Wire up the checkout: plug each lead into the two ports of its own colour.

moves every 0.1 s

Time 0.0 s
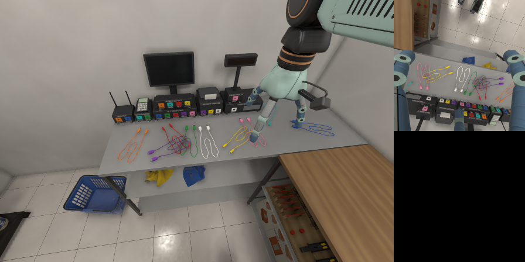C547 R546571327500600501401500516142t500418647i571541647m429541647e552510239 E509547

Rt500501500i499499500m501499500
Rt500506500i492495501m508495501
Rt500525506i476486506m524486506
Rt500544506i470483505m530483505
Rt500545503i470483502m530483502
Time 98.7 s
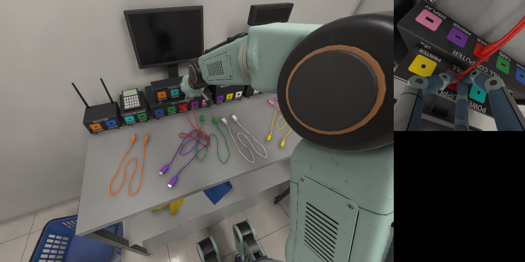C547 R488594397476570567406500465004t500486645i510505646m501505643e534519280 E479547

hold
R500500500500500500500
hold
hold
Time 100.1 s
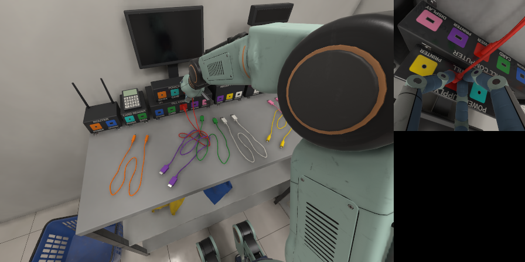C547 R489594397476570567406500466011t500483645i514506646m497507642e535519280 E479547

Ri504501500
Ri501501500m499501501
Rt500501500i501502500m492503501
Rt500501501i501502500m491502502
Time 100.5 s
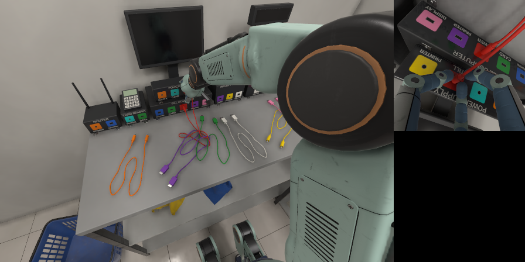C547 R489594397476570567406500466018t500481645i517508646m491509644e535519281 E479547

R499501497m490501502
R499502496500499500500t500499501m494500502
R499501497i500501501
hold
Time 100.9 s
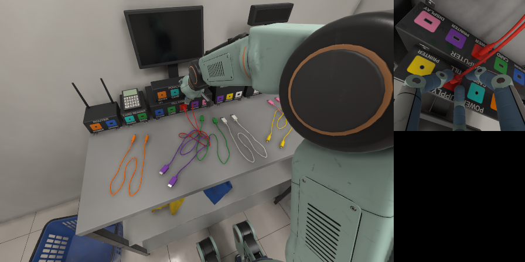C547 R488595396475570567406500465023t500481646i518509647m483510646e535518280 E479547

Ri499501500
hold
Rt500504501i495498500m503498501
Rt500504500
Rt500499500i496498500m504498500
Rt500498500i495497500m505497500
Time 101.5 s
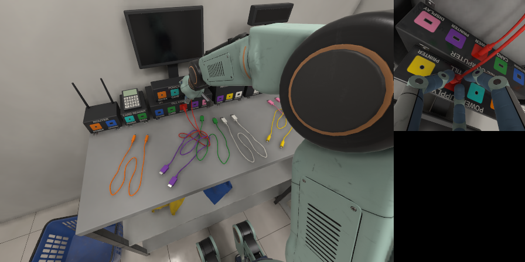C547 R488595396475570567406500465017t500482647i514508647m486508647e535518280 E479547

Rt500498500i495497500m505497500
Ri495497500m504497500
Ri495497500m505497500
Ri499499500m505497500
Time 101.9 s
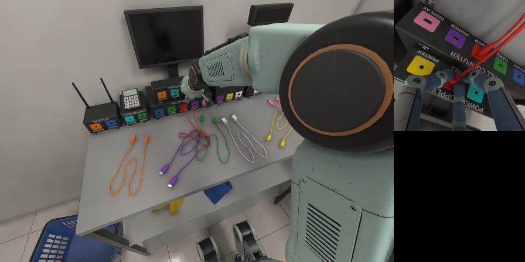C547 R488595396475570567406500465011t500480647i509505648m491505647e535518280 E479547

Ri500500499m503498500
Rt500514494i484490489m515491490
Rt500525486i471483476m527484476
Rt500532480i465479466m533480465
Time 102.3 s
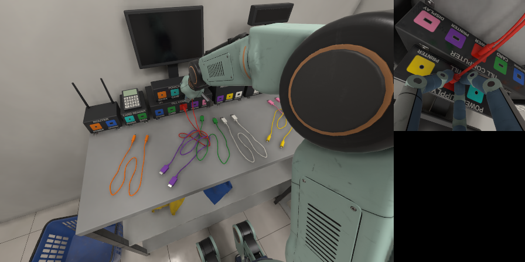C547 R488595396475570567406500465005t500482646i506504646m495504646e535518280 E479547

Ri467480467m531481467
Ri467480468m532481467
Rt500524486i473483477m526484476
Rt500521489i476484481m523485480
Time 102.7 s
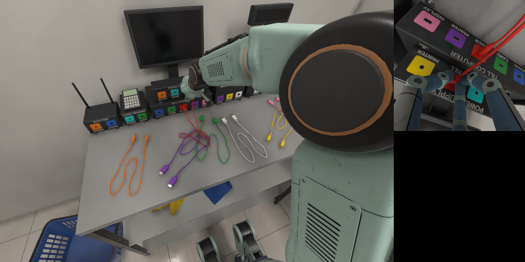C547 R488595396475570567406500465004t500483646i506504646m495504645e535518280 E479547

Rt500521488i475485479
hold
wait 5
R500499501
R499499503
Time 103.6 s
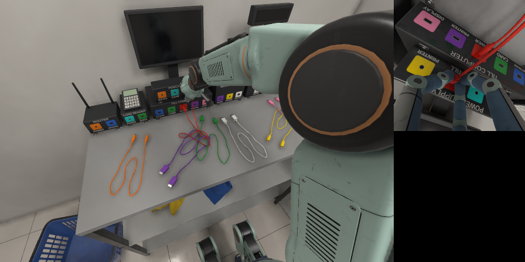C547 R488595396475570567406500465004t500483646i506504646m495504645e535518280 E479547

R498499503
R497499504t500524486i472483475m526483476
R497499505t500527484i469481471m529482472
R497499505t500529481i466480466m531480467
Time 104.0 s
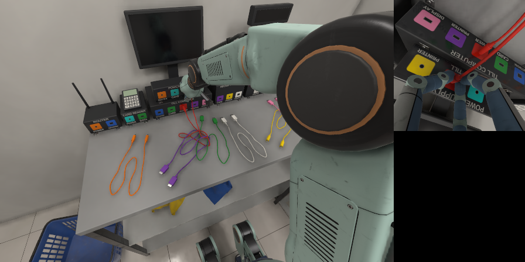C547 R488594397476571566406500465004t500483646i506504646m496504645e534519281 E479547

R498499505
R499499506
R500499506t500528482m531480468
R500501506
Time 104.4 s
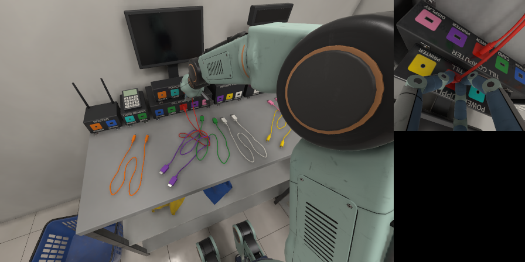C547 R488594397476571566406500465004t500484645i506504646m497505645e534519281 E479547

R498502506
R496502505
R495500505
R495499505
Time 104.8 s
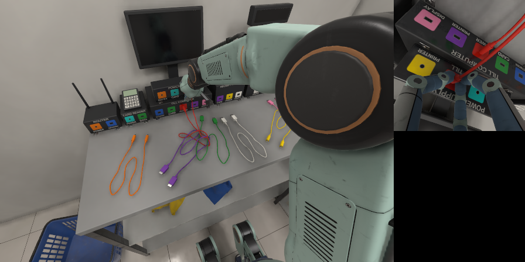C547 R488594397476571566406500465003t500484645i506504646m496504645e534519281 E479547

R497499506
R498499506
R499500507
R499501507
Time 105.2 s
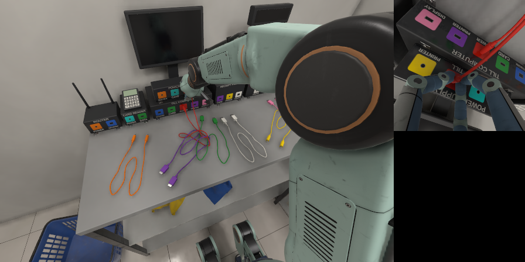C547 R488594398476571566406500465004t500484645i506504646m497505645e534519281 E479547

R498502507
R496502506
R495501506
R495500506
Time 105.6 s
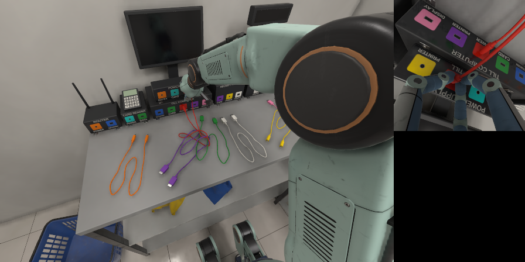C547 R488594398476571566406500465003t500484645i506504646m497505645e534519282 E479547

R496499507
R497500507
hold
hold
Rt500529482i465479465m531479467
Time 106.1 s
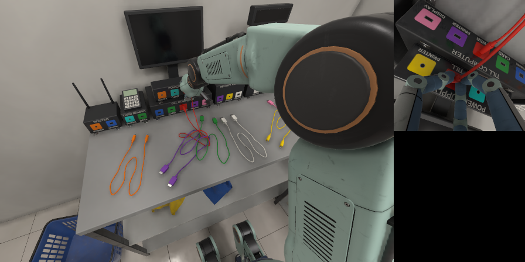C547 R488594398476571566406500465003t500484645i506504646m497505645e534519282 E479547

R495500506t500529481i465479464m532479466
R496499507
R497499508t500530481
R499500508
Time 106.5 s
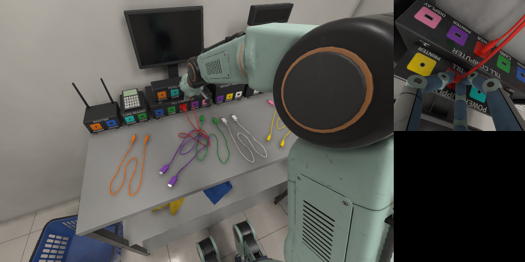C547 R488594398476571566406500465003t500484645i506504646m497505645e534519282 E479547

R500501506
R499502505
R497502505i464478463
R496501504t500529481
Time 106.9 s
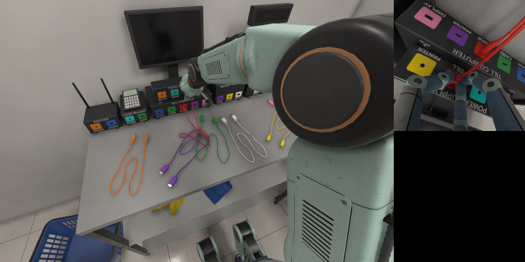C547 R488594398476571566406500465003t500484645i506504646m497505645e534519282 E479547

R495500504
R496500505
R498500506
hold
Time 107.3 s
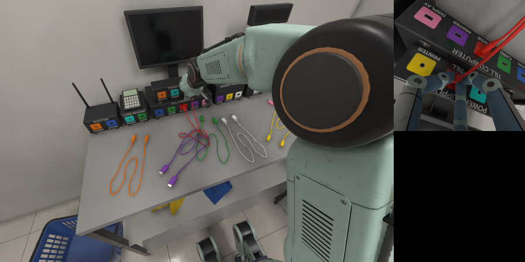C547 R488594398476571566406500465003t500484645i506504646m497505645e534520282 E479547

hold
R498500503t500534476i461476455m535477457
R499500501t500538471i458475446m538475449
R500500500t500538470i457475444m539475447
R500500498t500538469m539475446
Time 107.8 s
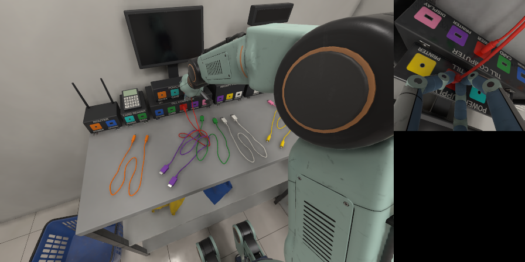C547 R488594398476570567406500465003t500485645i506505646m497505645e534519281 E479547

hold
Rt500535474i460475451m537476453
Rt500538470i458474444m539474446
hold
Rt500531479i463478461m534478462
Rt500511494i485491490m514491490
Rt500499500i501500500m499500500
Rt500497500i502501500m498502500
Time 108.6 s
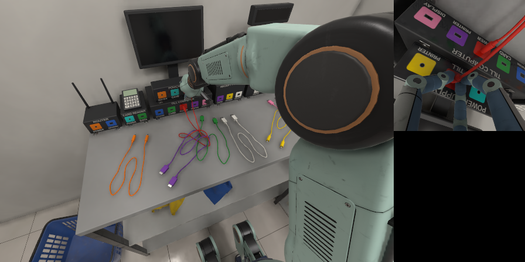C547 R488594398475570567406500465005t500483645i506505646m496505645e534519281 E479547

Rt500496500i504502500m497502500
hold
hold
Ri506503500m492504500
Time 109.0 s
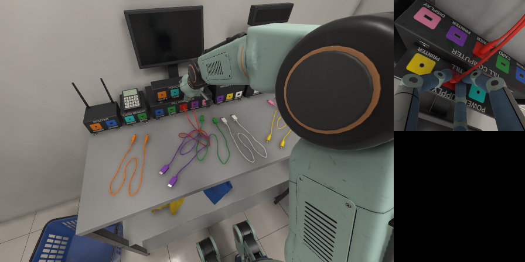C547 R488594397475570567406500465013t500479645i510507646m493507645e534519281 E479547

Rt500502501i506503500m491503501
Ri506503500
R501500499m495501501
R502497495
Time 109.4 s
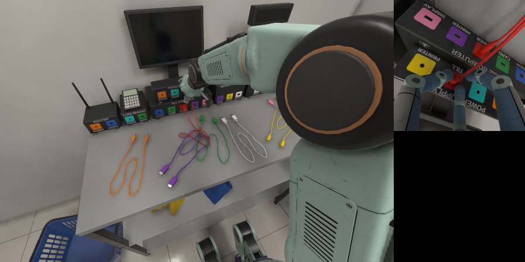C547 R488594397475570567406500465022t500481646i516510646m484510646e534519281 E479547

R503492490499502500500
R504488486495510500500
R505486486492519499500t500499500
R507491489490525499500
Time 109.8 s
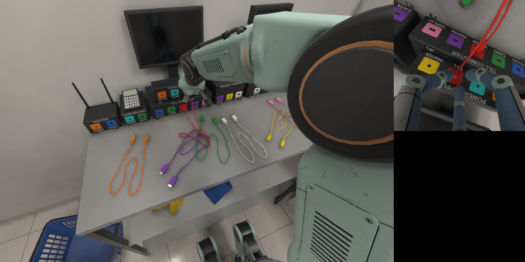C547 R490590392485575565402499479023t500481646i517510646m483510646e535517277 E479547

R509498491488529500500
R510505492487530502500
R510509494488530503500
R510511495489530504500
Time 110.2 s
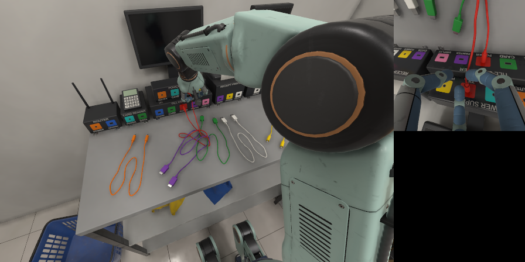C547 R496592388510586550404496528024t500480646i517510646m483510647e531520282 E479547

R509512495489530506500
R510512495489530507500
R511511496491529508500
R511511496492530509500
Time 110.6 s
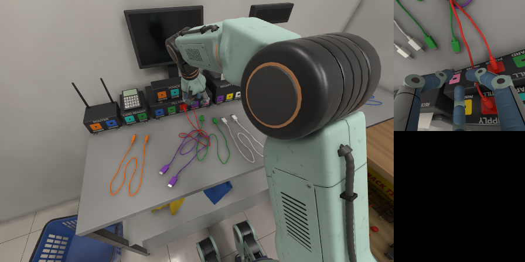C547 R500597385517594529427492568024t500480646i517510646m483510647e528525289 E479547

R510511495493530510500
R511512495494529511500
R511512495495529512500
R510512496497529512500
